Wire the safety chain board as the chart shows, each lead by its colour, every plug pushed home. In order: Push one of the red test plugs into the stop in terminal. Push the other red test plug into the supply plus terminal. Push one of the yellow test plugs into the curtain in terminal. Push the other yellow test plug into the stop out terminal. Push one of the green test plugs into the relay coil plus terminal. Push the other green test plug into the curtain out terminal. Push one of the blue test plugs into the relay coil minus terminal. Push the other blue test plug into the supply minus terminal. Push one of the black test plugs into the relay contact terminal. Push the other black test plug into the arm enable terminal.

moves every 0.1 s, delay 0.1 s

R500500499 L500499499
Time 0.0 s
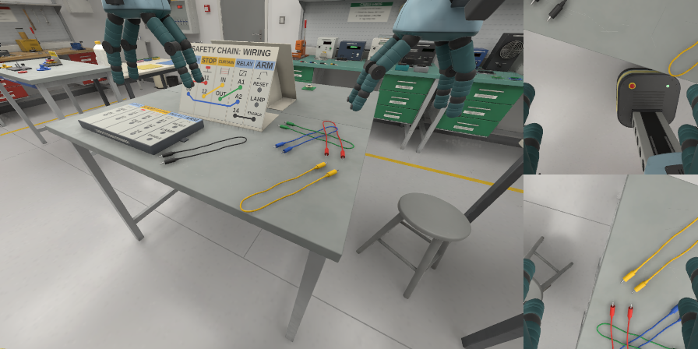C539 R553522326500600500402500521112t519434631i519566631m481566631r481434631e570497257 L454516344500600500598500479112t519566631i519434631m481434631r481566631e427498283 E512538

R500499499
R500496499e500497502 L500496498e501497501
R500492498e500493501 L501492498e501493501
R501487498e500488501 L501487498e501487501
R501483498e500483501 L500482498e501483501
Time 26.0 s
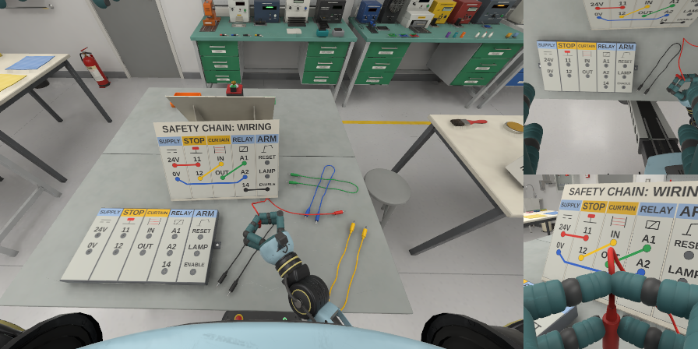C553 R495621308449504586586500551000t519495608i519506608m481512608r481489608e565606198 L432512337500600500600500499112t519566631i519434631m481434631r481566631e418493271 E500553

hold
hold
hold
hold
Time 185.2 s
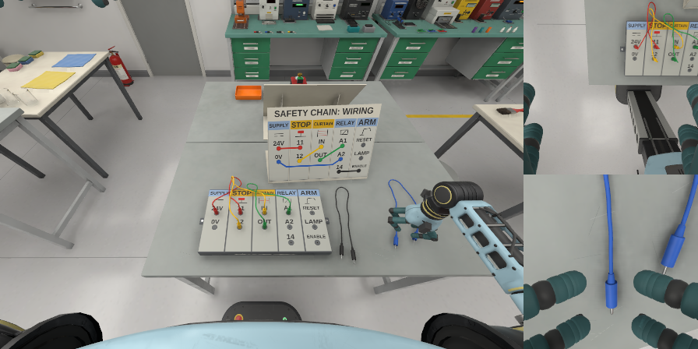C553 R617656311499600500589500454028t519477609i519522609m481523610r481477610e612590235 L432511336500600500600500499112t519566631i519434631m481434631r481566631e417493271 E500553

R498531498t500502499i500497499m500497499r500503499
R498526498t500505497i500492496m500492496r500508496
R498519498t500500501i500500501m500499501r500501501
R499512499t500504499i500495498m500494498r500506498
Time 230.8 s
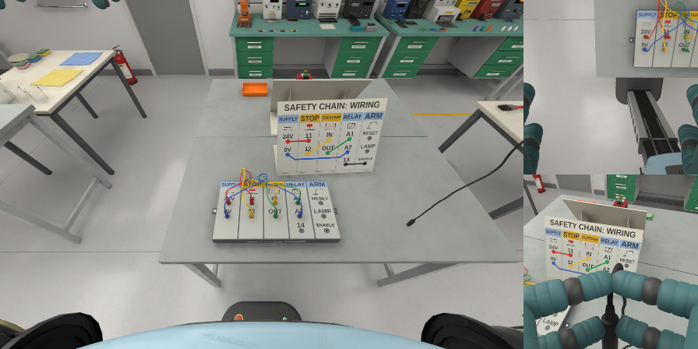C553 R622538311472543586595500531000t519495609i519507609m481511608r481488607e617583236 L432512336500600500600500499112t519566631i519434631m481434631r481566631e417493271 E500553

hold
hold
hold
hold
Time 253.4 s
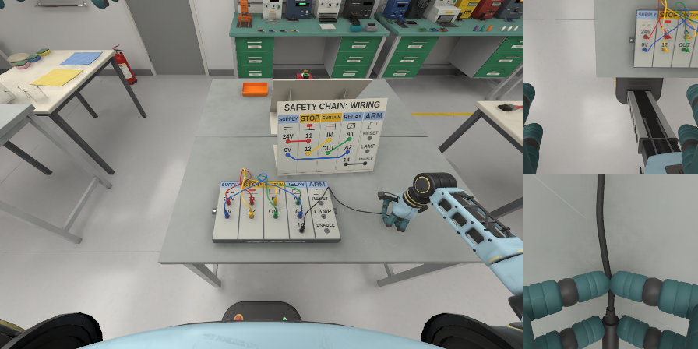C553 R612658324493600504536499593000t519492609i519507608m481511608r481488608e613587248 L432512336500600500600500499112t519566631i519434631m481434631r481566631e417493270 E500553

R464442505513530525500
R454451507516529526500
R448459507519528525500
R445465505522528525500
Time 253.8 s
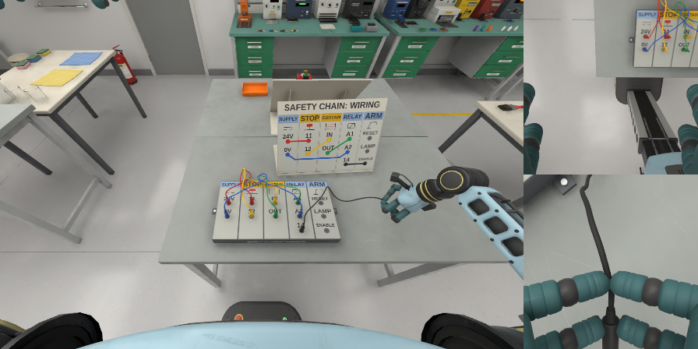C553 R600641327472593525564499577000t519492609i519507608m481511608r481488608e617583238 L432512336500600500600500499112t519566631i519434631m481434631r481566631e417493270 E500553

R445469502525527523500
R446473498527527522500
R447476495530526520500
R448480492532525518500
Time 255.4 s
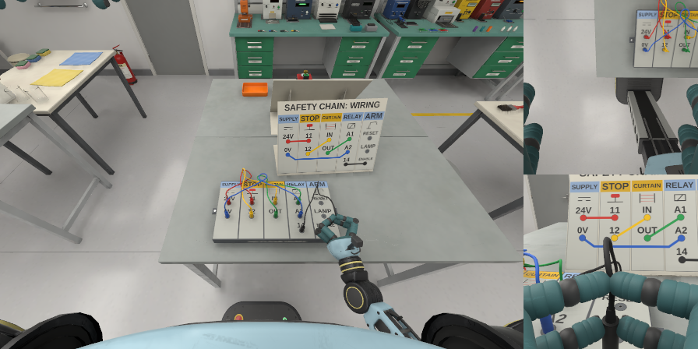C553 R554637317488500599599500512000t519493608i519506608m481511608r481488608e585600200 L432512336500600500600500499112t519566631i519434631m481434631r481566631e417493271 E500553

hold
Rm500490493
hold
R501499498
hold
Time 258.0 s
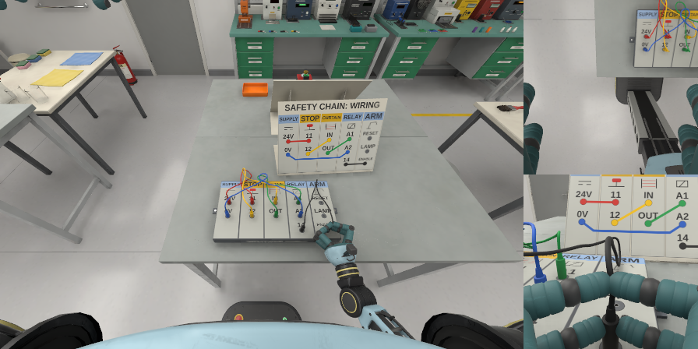C553 R555648316488500599599498512000t519494608i519505607m481511608r481489608e586603205 L432512337500600500600500499112t519566631i519434631m481434631r481566631e417493272 E500553

hold
hold
hold
hold
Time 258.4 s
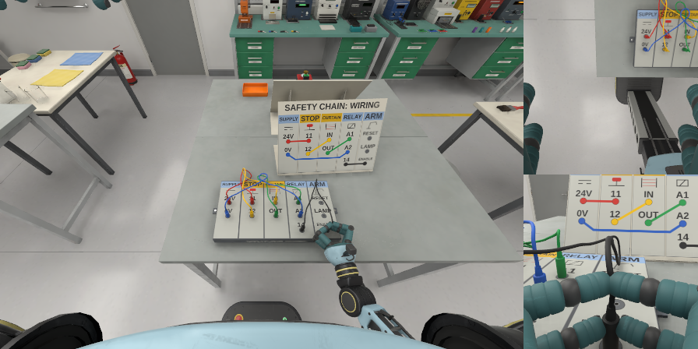C553 R555648316488500599599498512000t519494608i519506607m481511608r481489608e586603205 L432512337500600500600500499112t519566631i519434631m481434631r481566631e417493272 E500553

R501504498t500507494i500489491m500487490r500513490
R501502498t500496499i500501498m500497496r500502497
R500501498t500486502i500515502m500511501r500490501
R500500498t500482503i500519503m500515502r500485502
R500498497t500482503i500522504m500517503r500484503
R501496496t500490501i500513502m500510502r500490502
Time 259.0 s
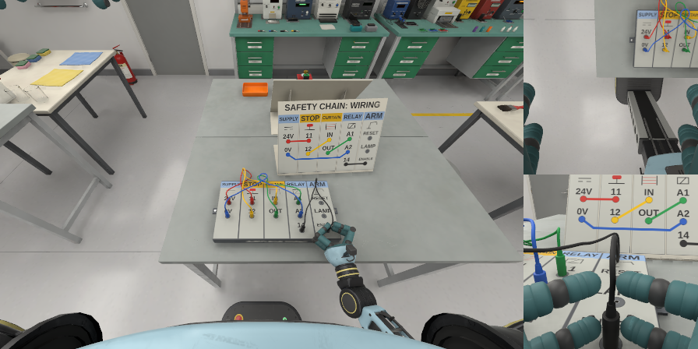C553 R554648315488501599599498512016t519483609i519515609m481517609r481483609e586603204 L432512337500600500600500499112t519566631i519434631m481434631r481566631e417493271 E500553

R501495491i500506501m500504501r500496501
R501492487i500501500
R502485483501500500500
R503476483
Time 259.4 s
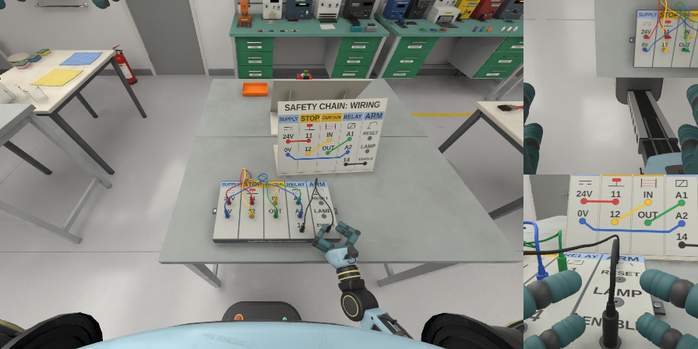C553 R555647313488500599599498512037t519474610i519527611m481527611r481474611e587601202 L432512336500600500600500499112t519566631i519434631m481434631r481566631e417493271 E500553

R502460485
R501446489
R500441493
R500443497501500501500
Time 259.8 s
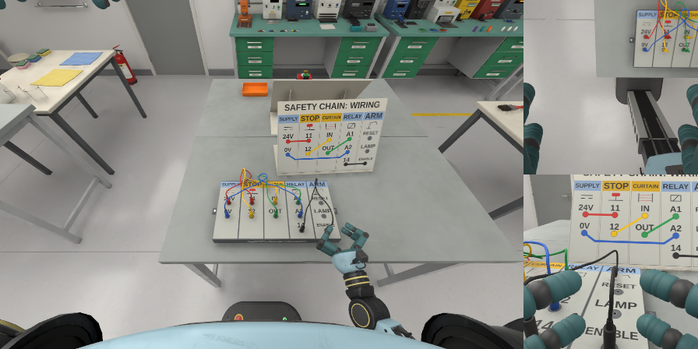C553 R555636308488500599599498512037t519474610i519527611m481527611r481474611e588595195 L432512336500600500600500499112t519566631i519434631m481434631r481566631e417493271 E500553

R500454498501500502500
R500466499
R500480499
R500490500501500501500
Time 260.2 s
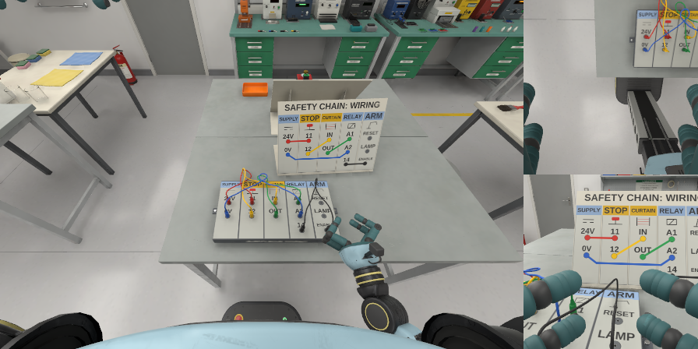C553 R555620308488500599599499512037t519474610i519527611m481527611r481474611e587588188 L432512337500600500600500499112t519566631i519434631m481434631r481566631e417493271 E500553

R500496499
hold
hold
hold
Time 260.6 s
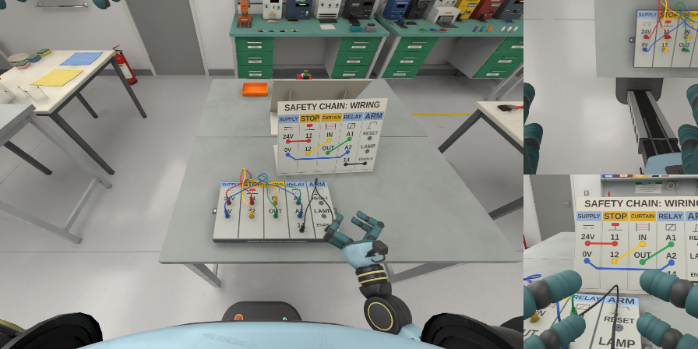C553 R555618308488500599599500512037t519474610i519527611m481527611r481474611e587588187 L432512337500600500600500499112t519566631i519434631m481434631r481566631e417493271 E500553

hold
hold
hold
hold
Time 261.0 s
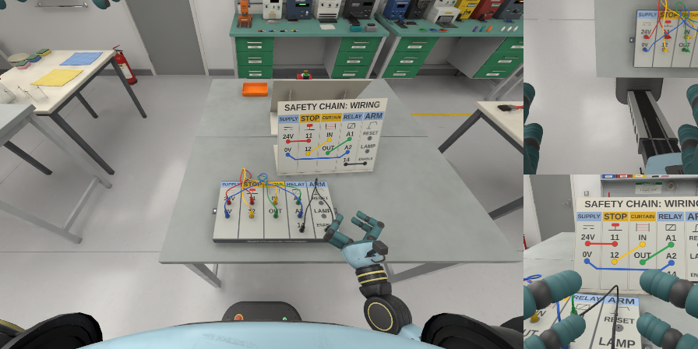C553 R555618308488499599599500512037t519474610i519527611m481527611r481474611e587588187 L432512337500600500600500499112t519566631i519434631m481434631r481566631e417493271 E500553

hold
hold
hold
hold
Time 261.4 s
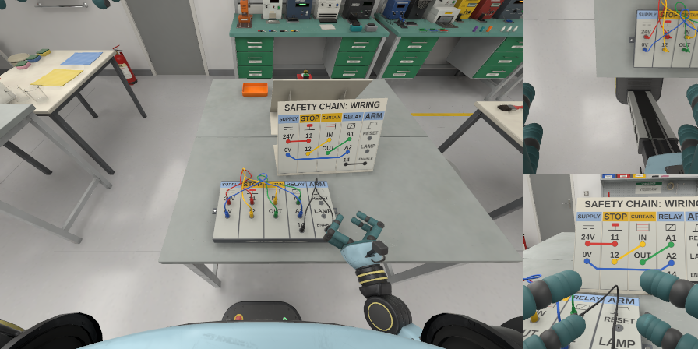C553 R555618308488499599599500512037t519474610i519527611m481527611r481474611e587588187 L432512337500600500600500499112t519566631i519434631m481434631r481566631e417493271 E500553

done
